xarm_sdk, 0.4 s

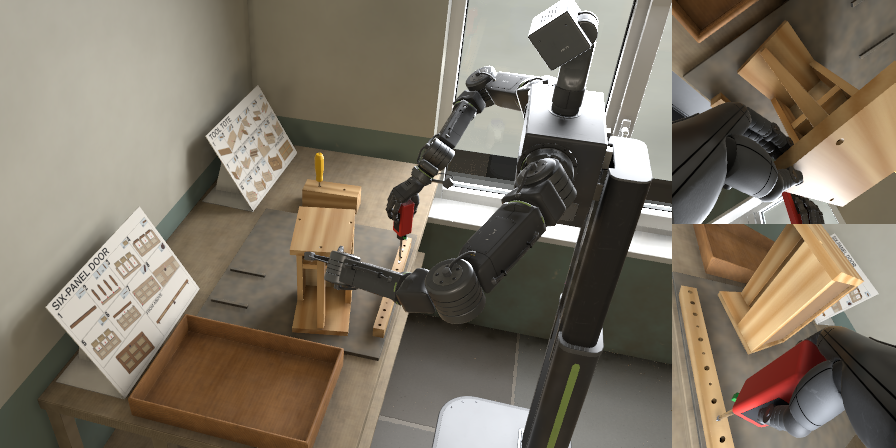R 406 -114 1035, 2 1 -100, 77 64 2, 36, tips 13 15 104, 17 62 105, 2 64 105, -11 54 102, -24 60 92. L 507 184 1104, 20 -98 0, 0 0 100, 9, tips 13 -28 104, 20 -49 106, 6 -49 105, -9 -35 47, -18 -35 42. Base. Camera 175 1445 2134, 21 -78 -58, -96 -28 2
right.set_servo_cartesian([406.0, -114.3, 1035.2, 178.8, 0.2, 129.6])
right.set_gripper_position(378)
right.move_thumb(13.4, 14.6, 104.1)
right.move_index(17.1, 62.1, 105.1)
right.move_middle(1.9, 64.1, 104.9)
right.move_ring(-11.0, 54.5, 102.0)
right.move_little(-23.7, 59.7, 91.9)
left.set_servo_cartesian([507.2, 183.8, 1104.2, 90.2, -0.3, 11.7])
left.set_gripper_position(95)
left.move_thumb(13.1, -27.5, 103.8)
left.move_index(20.4, -49.1, 106.2)
left.move_middle(5.6, -49.2, 105.3)
left.move_ring(-8.8, -35.3, 46.7)
left.move_little(-18.4, -35.1, 42.4)
base.move(0.0, 0.0, 0.0)

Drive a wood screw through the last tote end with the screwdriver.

right.set_servo_cartesian([406.2, -114.7, 1050.8, 178.8, 0.0, 129.6])
right.set_gripper_position(222)
right.move_thumb(17.0, 60.6, 81.2)
right.move_index(16.8, 30.2, 92.0)
right.move_middle(4.0, 42.5, 95.3)
right.move_ring(-8.9, 60.5, 103.6)
right.move_little(-23.6, 59.6, 91.9)
left.set_servo_cartesian([507.2, 183.3, 1104.5, 90.0, -0.3, 11.6])
left.set_gripper_position(0)
left.move_thumb(21.2, -73.0, 69.2)
left.move_index(13.2, -18.8, 88.0)
left.move_middle(3.0, -23.4, 88.1)
left.move_ring(-8.5, -35.1, 46.9)
left.move_little(-17.8, -34.7, 42.8)
base.move(0.0, 0.1, 0.0)
